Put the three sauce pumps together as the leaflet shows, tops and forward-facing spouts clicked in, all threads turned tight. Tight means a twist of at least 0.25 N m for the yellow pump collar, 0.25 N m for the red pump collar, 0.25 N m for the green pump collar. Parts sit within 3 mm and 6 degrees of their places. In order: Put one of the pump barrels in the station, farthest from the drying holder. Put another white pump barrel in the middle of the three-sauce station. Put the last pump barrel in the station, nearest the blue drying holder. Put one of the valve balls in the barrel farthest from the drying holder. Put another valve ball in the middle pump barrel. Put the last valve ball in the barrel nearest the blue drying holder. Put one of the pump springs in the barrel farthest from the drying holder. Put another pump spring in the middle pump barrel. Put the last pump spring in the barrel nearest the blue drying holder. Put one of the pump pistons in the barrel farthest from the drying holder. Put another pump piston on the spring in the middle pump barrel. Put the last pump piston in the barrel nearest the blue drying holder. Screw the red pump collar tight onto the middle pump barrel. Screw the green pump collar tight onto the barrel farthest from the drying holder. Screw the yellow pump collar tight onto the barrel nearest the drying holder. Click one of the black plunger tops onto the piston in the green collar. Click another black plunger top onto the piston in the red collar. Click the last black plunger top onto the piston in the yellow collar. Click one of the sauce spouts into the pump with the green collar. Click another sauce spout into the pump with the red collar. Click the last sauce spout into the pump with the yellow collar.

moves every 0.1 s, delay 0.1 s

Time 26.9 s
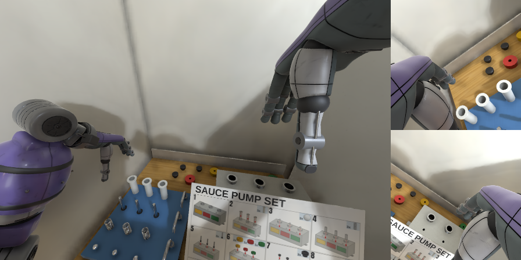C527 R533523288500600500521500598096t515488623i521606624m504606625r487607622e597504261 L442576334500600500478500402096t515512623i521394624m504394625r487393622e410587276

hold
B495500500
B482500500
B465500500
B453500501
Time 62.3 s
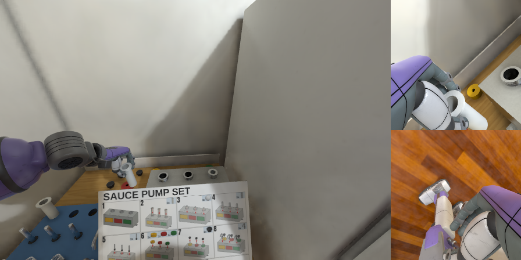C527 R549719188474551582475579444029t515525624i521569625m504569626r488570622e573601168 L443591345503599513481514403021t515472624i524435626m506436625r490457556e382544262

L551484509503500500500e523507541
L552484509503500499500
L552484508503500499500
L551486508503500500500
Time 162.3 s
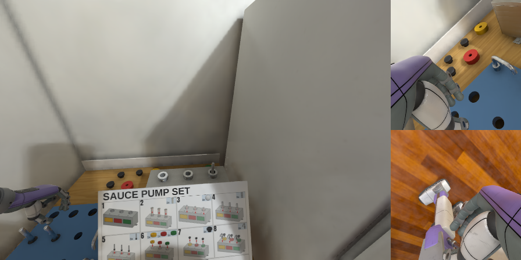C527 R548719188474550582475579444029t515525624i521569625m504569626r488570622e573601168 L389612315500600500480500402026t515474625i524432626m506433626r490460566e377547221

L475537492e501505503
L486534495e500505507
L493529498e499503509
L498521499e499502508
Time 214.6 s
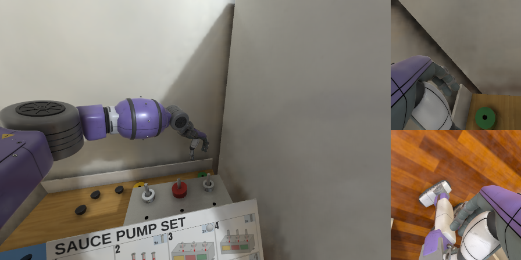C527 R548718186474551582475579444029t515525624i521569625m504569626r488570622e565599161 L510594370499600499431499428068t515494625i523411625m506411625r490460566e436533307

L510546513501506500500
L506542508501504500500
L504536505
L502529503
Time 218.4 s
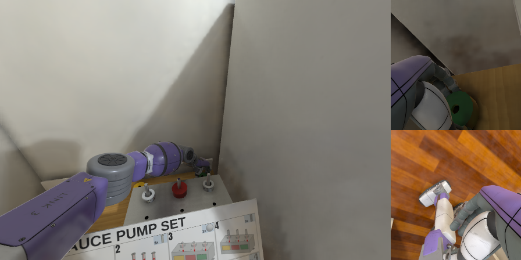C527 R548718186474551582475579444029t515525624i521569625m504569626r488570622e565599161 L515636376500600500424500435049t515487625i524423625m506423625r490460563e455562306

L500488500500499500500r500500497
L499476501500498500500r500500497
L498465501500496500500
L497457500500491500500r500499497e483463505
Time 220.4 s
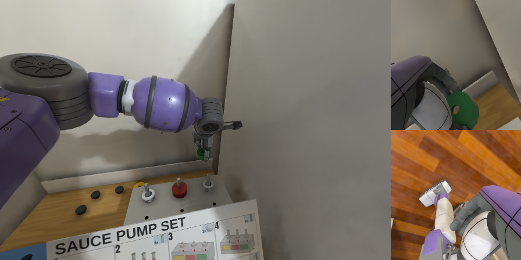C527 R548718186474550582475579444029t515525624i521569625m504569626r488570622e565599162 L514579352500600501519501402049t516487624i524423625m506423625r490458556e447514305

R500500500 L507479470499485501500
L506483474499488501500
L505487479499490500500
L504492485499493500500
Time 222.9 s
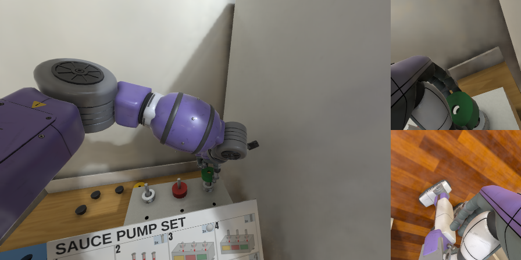C527 R548718186474550582475579444029t515525624i521569625m504569626r488570622e565599162 L517591338500600500543500410049t516487624i524423625m506423625r490457556e458515305

L500501500
L500503500
L500505500
L500505500
L500504500
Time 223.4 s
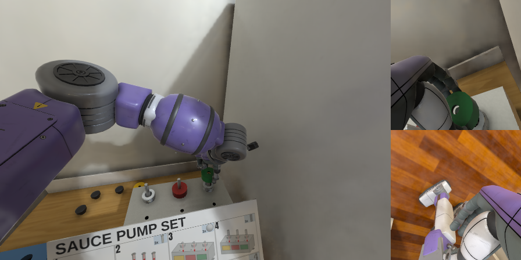C527 R548718186474551582475579444029t515525624i521569625m504569626r488570622e565599162 L517592338500600500543500410049t516487624i524423625m506423625r490457556e458516306

L500504500
L500505500
L500505500
L500505500
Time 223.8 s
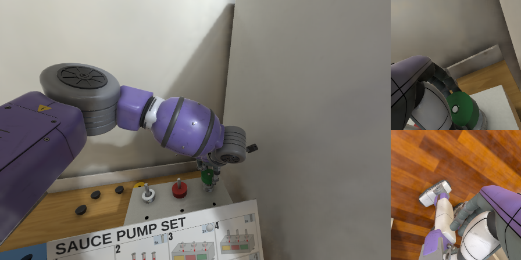C527 R548718186474551582475579444029t515525624i521569625m504569626r488570622e565599162 L517594338500600500543500410049t516487624i524423625m506423625r490457556e458517306

L500504500
L500504500
L500504500
L500505500
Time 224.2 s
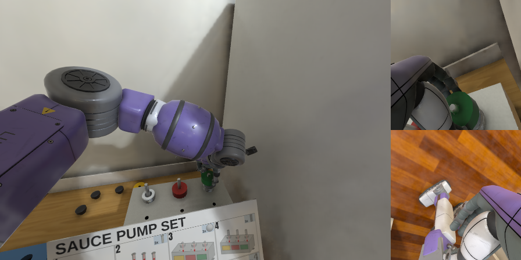C527 R548718186474551582475579444029t515525624i521569625m504569626r488570622e565599162 L517596338500600500543500410049t516487624i524423625m506423625r490457556e458518306

L501505500
L501505500
L500505499
L500505499
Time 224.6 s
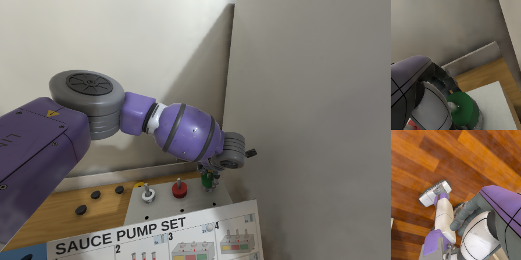C527 R548718186474551582475579444029t515525624i521569625m504569626r488570622e565599162 L517598338500600500543500410049t516487624i524423625m506423625r490457556e459520307

L500505500
L500505501
L500504500
L500505500
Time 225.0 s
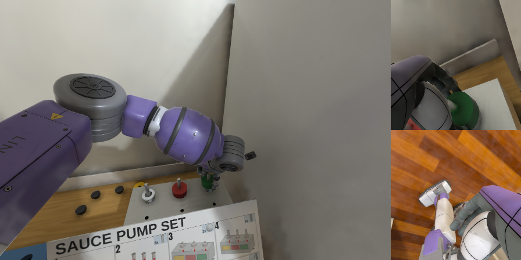C527 R548718186474551582475579444029t515525624i521569625m504569626r488570622e565599162 L517600338500600500543500410049t516487624i524423625m506423625r490457556e459521307

L500505500e502501500
L500505500e502501500
L500504500e501500500
hold
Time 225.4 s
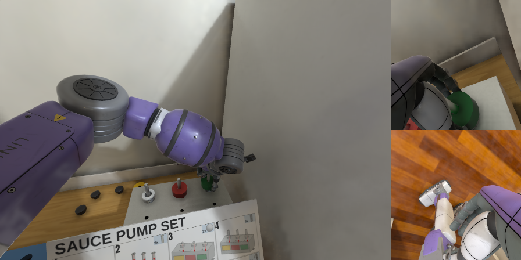C527 R548718186474551582475579444029t515525624i521569625m504569626r488570622e565599161 L517602338500600500543500410049t516487624i524423625m506423625r490457556e460521307

hold
hold
L500501500500523500500
L500501500500545500500e463493498
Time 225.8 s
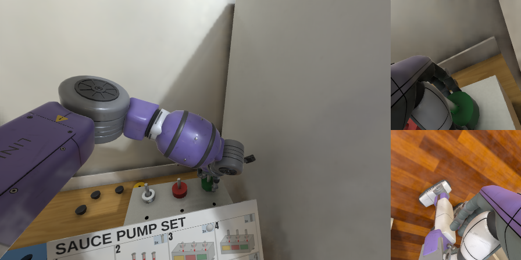C527 R548718186474551582475579444029t515525624i521569625m504569626r488570622e565599162 L517602338500600500543500410049t516487624i524423625m506424625r490457556e460522307

L500501500500555500500
L500501499500556500500e456496494
L500501499500556500500t498482497
L500502499499551500500e472496493
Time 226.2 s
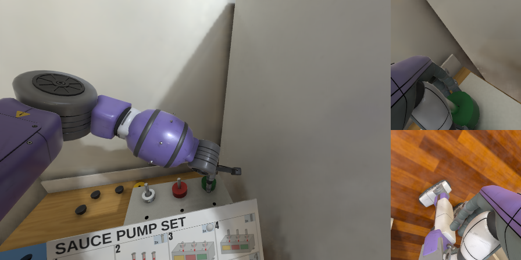C527 R548718186474551582475579444029t515525624i521569625m504569626r488570622e565599161 L517602338500600500474500404049t517487625i524423625m506424625r490457556e444519306

L500501499500535499500
L499501499500517499500
hold
L499501500
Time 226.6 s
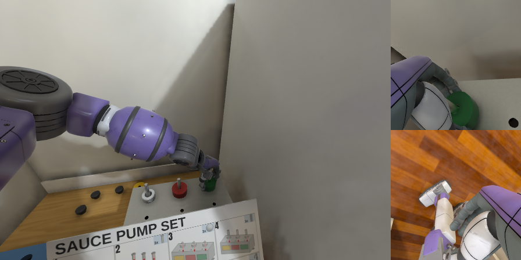C527 R548718186474551582475579444029t515525624i521569625m504569626r488570622e565599161 L518602338500600500430500429049t515487624i524423625m506423625r490457556e436518304

hold
Lt500485498i499507499m500509497
L500500500t500494500i500503500m500504499
L501499502t500501500i500499500m500499500e499504501
L503498504t500501500i500499500e500507502
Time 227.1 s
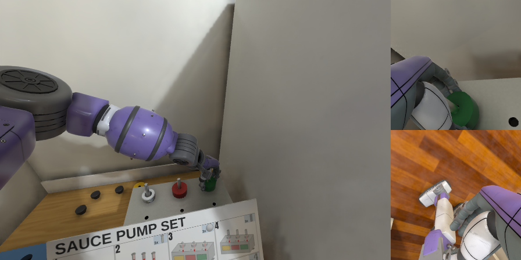C527 R548718186474551582475579444029t515525624i521569625m504569626r488570622e565599162 L518602338500600500430500429050t516488624i524423625m506423625r490457556e436518304

L505499507t500501500i500498500m500498500e502505502
L504499515t499500500i500497500m500497500e505506503
L501500523t499500500i500495500m500494500e503509503
L502500527t498500500i500490500m500490500r500502504e504512504
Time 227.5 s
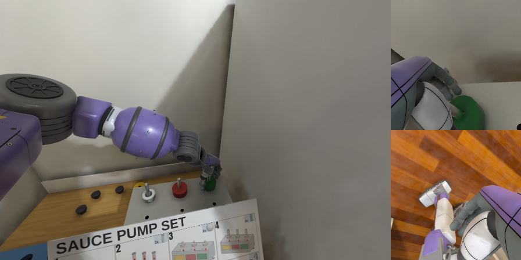C527 R548718186474550582475579444029t515525624i521569625m504569626r488570622e565599162 L519602342499600499430499429064t516500624i524420625m506421625r490457556e437521305

L507500526t499495500r500503506e509511505
L516500520t502494501r500503507
L522500513t505493501r500501506
L524500503t508493501i500499500
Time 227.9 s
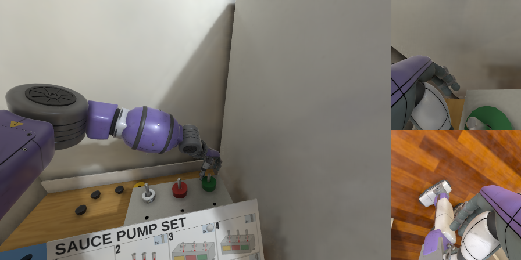C527 R548718186474551582475579444029t515525624i521569625m504569626r488570622e565599161 L522602351500600500429499429072t509499624i524411625m506412625r490460563e440524306

L524500495t510495501
L521500486t513497501r500500501
L516501479t515503501
L506502476t512509500
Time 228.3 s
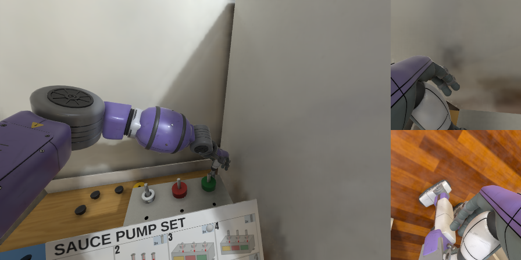C527 R548718186474551582475579444029t515525624i521569625m504569626r488570622e565599161 L530602349500600500429500429059t514485624i524411625m506411625r490460566e446525308

L496502476t507512500e493494498
L487501481t501513500
L481501486t497512499
L477501495t495510499
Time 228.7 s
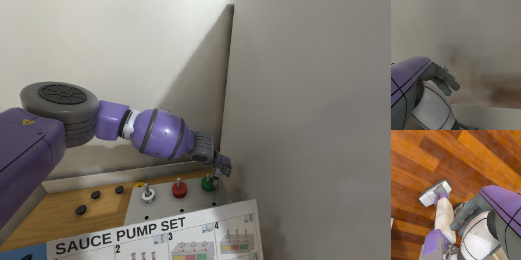C527 R548718186474550582475579444029t515525624i521569625m504569626r488570622e565599162 L528603340500600500430500429068t526494625i524411625m506411625r490460566e444524307

L476501504t493507499
L480501513t492504500
L487500519t490499500
L496500523t489495500e506499501
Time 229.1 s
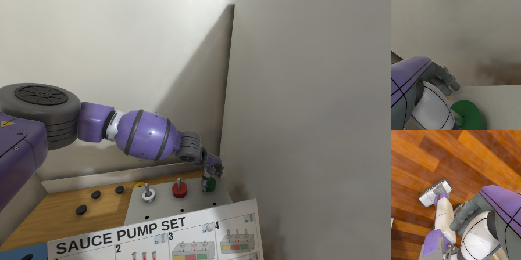C527 R548718186474550582475579444029t515525624i521569625m504569626r488570622e565599162 L520603342500600500430500429080t522506623i524411625m506411625r490460566e437524306

L504500523t490491500e512500503
L514500520t495489501e518501504
L520500513t501491501
L523500504t505492501
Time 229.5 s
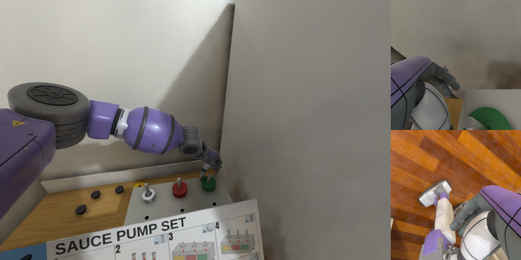C527 R548718186474551582475579444029t515525624i521569625m504569626r488570622e565599161 L522603351500600500430499429075t506501623i524411625m506411625r490460566e440524306

L524500496t508493501
L521500487t511496501
L515501479t513501501
L505501476t513507501
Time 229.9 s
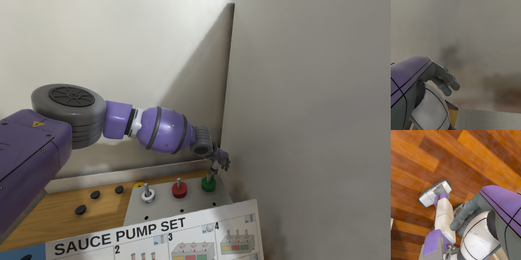C527 R548718186474551582475579444029t515525624i521569625m504569626r488570622e565599161 L530603349500600500429500429059t509485624i524411625m506411625r490460566e447525307

L496502476t510513501
L487503481t505516500e486495497
L480502487t499516500e481495496
L477501496t495514499e481497496
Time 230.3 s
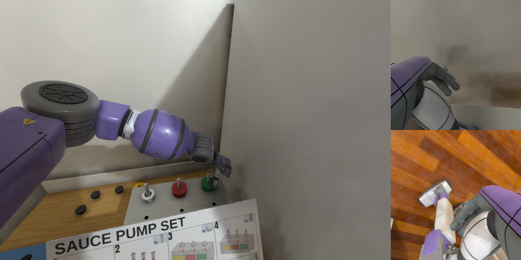C527 R548718186474550582475579444029t515525624i521569625m504569626r488570622e565599161 L528603340500600500430500429066t525492625i524411625m506411625r490460566e445524307

L476501504t493510499e481499496
L480501512t492504499e487500497
L487500519t490499500e494501499
L496500522t490495500e503502501
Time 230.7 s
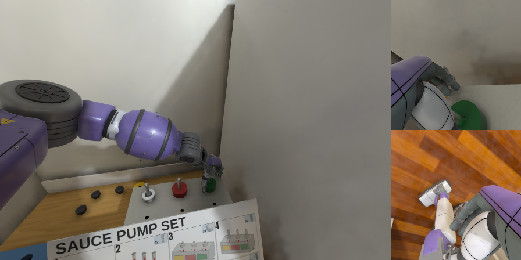C527 R548718186474551582475579444029t515525624i521569625m504569626r488570622e565599162 L520604342500600500430500429080t522507623i524411625m506411625r490460566e438523306

L504500523t490492501e512501503
L513501519t495490501
L520499514t501490501
L524499504t504490501
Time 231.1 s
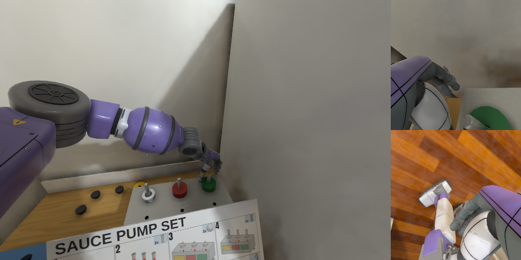C527 R548718186474551582475579444029t515525624i521569625m504569626r488570622e565599161 L522604351500600500430499429077t507503623i524411625m506411625r490460566e441523306

L524500496t508491501
L521500487t511495501
L515501479t514500501
L505502476t514507501e501494499
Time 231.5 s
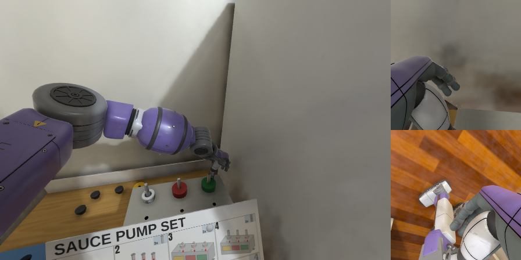C527 R548718186474551582475579444029t515525624i521569625m504569626r488570622e565599161 L530603349500600500429500429059t508485623i524411625m506411625r490460566e448525307

L496502476t510512501
L486502480t505514500
L480502486t499515500
L472501490t495514499
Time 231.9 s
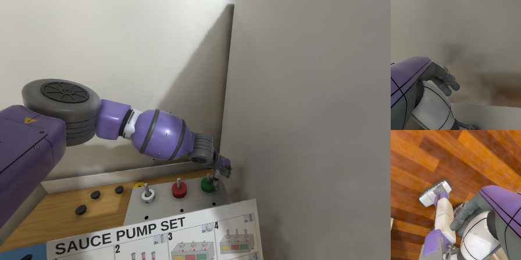C527 R548718186474550582475579444029t515525624i521569625m504569626r488570622e565599162 L528604340500600500430500429065t526491624i524411625m506411625r490460566e446523307

L465501492500499500500t493511499
L473500494500484500500t492506499e481498495
L489500497499466501500t494496500e506501502
L500500499500455501500t496493501e526504507
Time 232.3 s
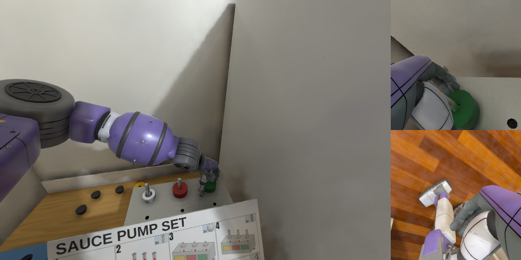C527 R548718186474551582475579444029t515525624i521569625m504569626r488570622e566599161 L517604337500600500441500419077t518504624i524411625m506411625r490460566e435522305

L502500500500453500500
L501500500501467500500
L500499500501484500500
hold
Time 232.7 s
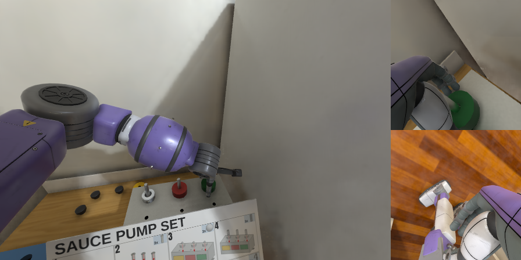C527 R548718186474551582475579444029t515525624i521569625m504569626r488570622e565599161 L517604337500600500491500400070t515497625i524411625m506411625r490460566e445525307

hold
hold
hold
Lt500496500i500504500m500505501
Li500505500
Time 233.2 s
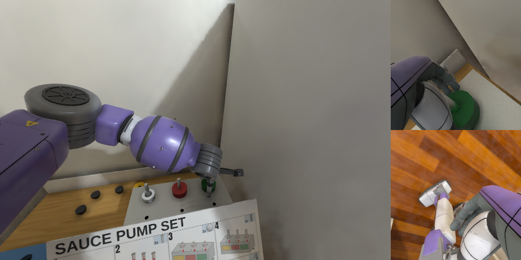C527 R548718186474551582475579444029t515525624i521569625m504569626r488570622e565599161 L517604337500600500493500400070t515496625i524411625m506411625r490460566e446525308

Lt500496500i500505500m500505500
Lt500496500i500505500m500505500
Lt500496500i500505500m500505500
Lt500496500i500505500m500505500
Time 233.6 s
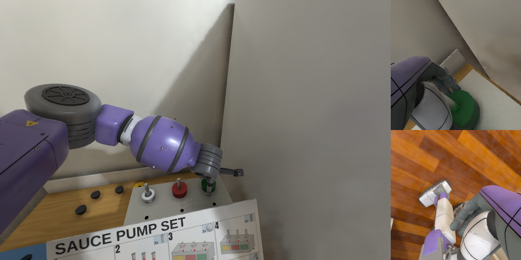C527 R548718186474551582475579444029t515525624i521569625m504569626r488570622e565599161 L517604337500600500492500400058t515491625i524418625m506418625r490460566e446525308

Lt500496500i500505500m500505500
Lt500496500i499500500m501500500
Lt500496500i500499500
Lt500497500i500502500m500503499
Lt500489499i500508499m500508498r500499498
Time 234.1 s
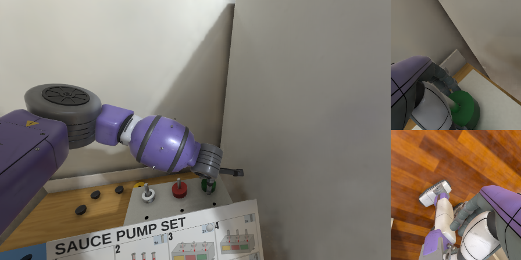C527 R548718186474551582475579444029t515525624i521569625m504569626r488570622e565599161 L517604337500600500492500400052t515487625i524419625m507420626r490460566e446525308

Lt501481497i499513498m499513497r500500497
Lt501478496i499513498m500513497r500500497
Lt502477496i499513498m500513497r500500497
L500500500500504500500i499513498m500513497r500500497
L501500500500513500500r500500497e492496498
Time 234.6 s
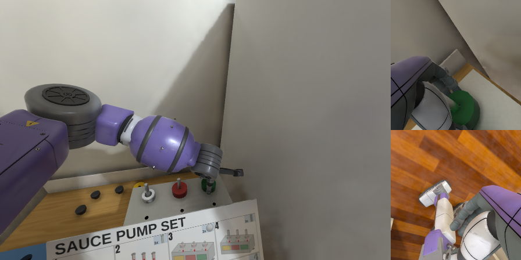C527 R548718186474551582475579444029t515525624i521569625m504569626r488570622e565599161 L517604337500600500493500400048t515485624i524421625m506422625r490460562e446525307

L501500499500521500500r500500497
L501500499500524500500
L501500499500523500500t498477495r500499497
L501500499500517500500
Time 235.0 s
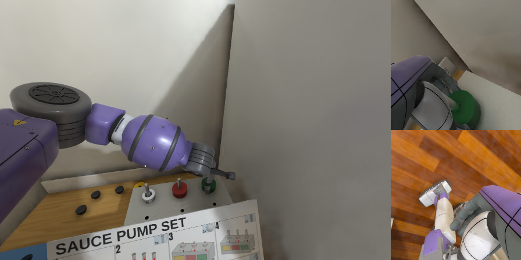C527 R548718186474551582475579444029t515525624i521569625m504569626r488570622e565599162 L517604338500600500469500405048t519486625i523421625m506424625r490460559e441524307

L500500500500499500500t493477495m501511497
Li499514498r500499499
hold
hold
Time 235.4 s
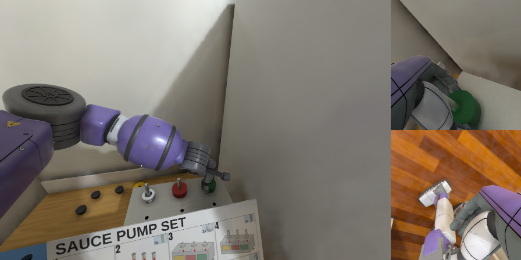C527 R548718186474551582475579444029t515525624i521569625m504569626r488570622e565599162 L517604338500600500464500407048t519486624i524422625m505424625r490459556e439525306

Lt493477495i499513498r500499500
hold
L500500499500504500500
L501500499500508500500
L501500499500512500500t491477495
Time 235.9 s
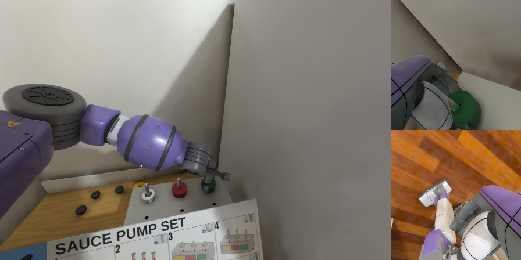C527 R548718186474551582475579444029t515525624i521569625m504569626r488570622e565599162 L517604338500600500463500407048t519486624i524422625m505424625r490457556e439525306

L501499498500513500500
L501499498500509500500e496496498
hold
Lt489477495
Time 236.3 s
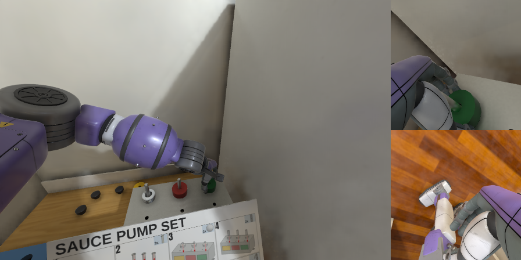C527 R548718186474551582475579444029t515525624i521569625m504569626r488570622e565599161 L517604338499600500451500413048t519485624i524421625m505424625r490457556e437524306

L502500498
Lt494480497i500512499m501510498
L502499498t495491499i500505500m501504499
Lt500501500i500499500m501500500
L502498498m500499500
Lt500502500i500498500m500499500
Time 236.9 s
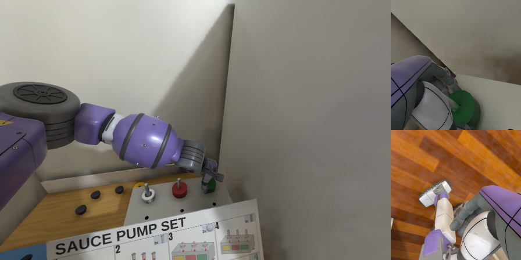C527 R548718186474551582475579444029t515525624i521569625m504569626r488570622e565599161 L517604338499600501450500413050t519487624i524420625m504422625r490457556e437524306

L501495499t500502500i500498500m500499500
L500490499t500504500i500496500m501498500
L498483502500501500500t498508500i500491500m501490499r500502504
L495477505t497507500i500493500m502489499r500503506
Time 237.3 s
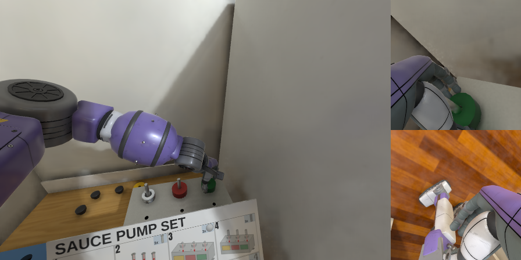C527 R548718186474551582475579444029t515525624i521569625m504569626r488570622e565599162 L517601337500600500449500414057t519490624i524417625m505419626r490457556e436523305

L487480514500501501500t497505500m501492500r500502507e489486493
L478489523501501502500t498502500m501498500r500501506e486491493
L467499529501501502500r500500504e480499493
L459507530501501502500t499500500e475508493
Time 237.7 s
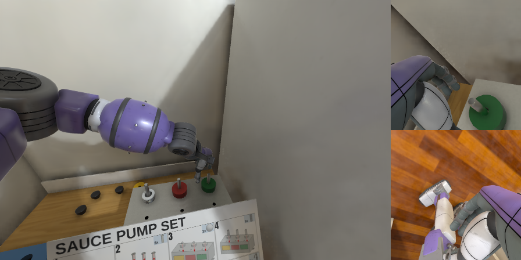C527 R548718186474550582475579444029t515525624i521569625m504569626r488570622e565599162 L511595344498600501448500415071t516496624i524411625m506410625r490460564e432518303

L454510528501502502500e470516492
L452512522501502503500e469517490
L449510519502501503500e468515487
L450510515502501502500e467518485
